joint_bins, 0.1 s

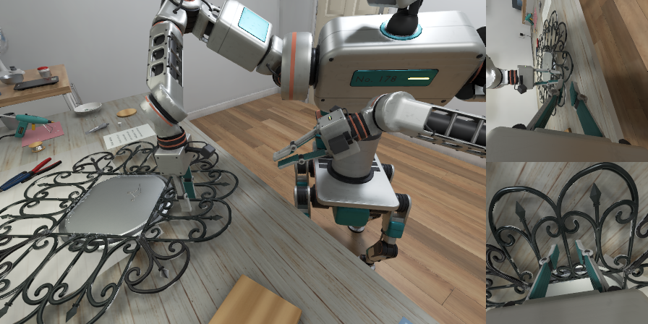R joints 4 125 -3 108 136 -68 117, 525 -538 29, 0 0 -100, 99 12 0, 40. L joints 102 1 -84 109 -137 51 -77, 438 -290 119, 4 -87 -50, 0 50 -87, 17. Torso joints 126. Camera 962 -273 479, -80 -19 -57, -19 98 -6

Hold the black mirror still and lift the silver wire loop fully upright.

128 128 128 128 128 128 128 1 128 128 128 128 128 128 128 30 128
